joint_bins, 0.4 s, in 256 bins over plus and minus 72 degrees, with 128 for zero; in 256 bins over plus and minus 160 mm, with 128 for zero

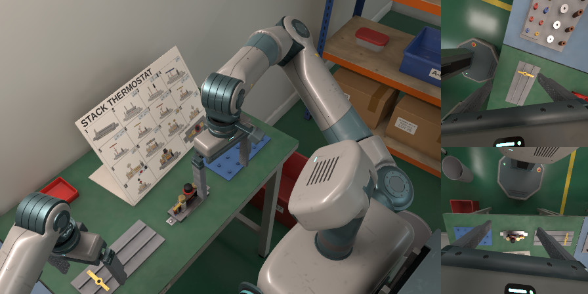R joints 113 17 -70 121 -57 100 -69, 362 -18 242, 0 0 -100, 0 100 0, 128. L joints 104 69 -75 128 115 -103 8, 418 332 160, -1 -10 -99, 83 55 -6, 128. Torso joints 555. Base. Camera -79 407 1026, 49 -46 -74, -69 -72 -1

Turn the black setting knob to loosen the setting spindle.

128 128 128 128 128 128 128 255 143 119 111 128 129 131 125 255 128 128 128 128
